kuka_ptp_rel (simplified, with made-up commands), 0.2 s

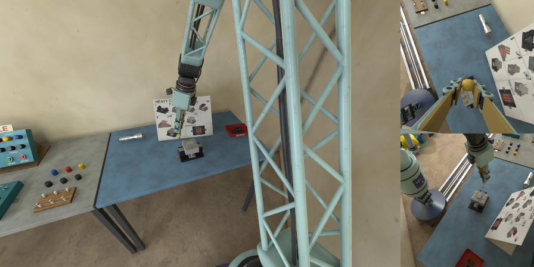R joints 0 24 113 18 36 -72, 741 60 242, 15 18 -97, 84 -54 3, 31. Torso joints 143. Base. Head -20 38. Camera 60 180 725, 74 -27 -61, -34 -94 0

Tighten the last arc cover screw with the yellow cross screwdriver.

PTP_REL {A1 -1.26, A2 -1.00, A3 1.84, A4 -3.10, A5 -3.81, A6 16.80}
GRIP(0.0)
